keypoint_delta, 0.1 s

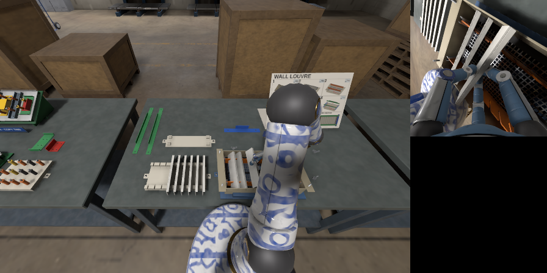R 224 612 370, -65 76 -3, 76 65 -1, 0, tips 0 -12 146, 5 2 146, -6 3 146. Base. Head 0 49. Camera 1546, 0 75 66, 100 0 0

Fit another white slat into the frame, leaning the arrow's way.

R492511500497496500504502500t500512494i484491489m516492490 B500500500
